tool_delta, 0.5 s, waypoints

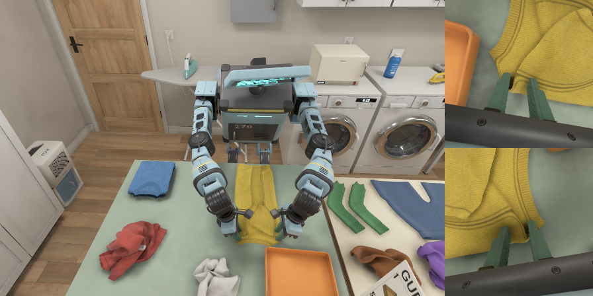R 50 852 544, 34 94 -1, -6 1 -100, 27. L 202 851 540, -32 95 3, 6 -1 100, 26. Base. Camera 869, -1 62 78, 100 1 0

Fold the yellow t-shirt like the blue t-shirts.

R498494507501499500483 L499506504500501500485 B500500500
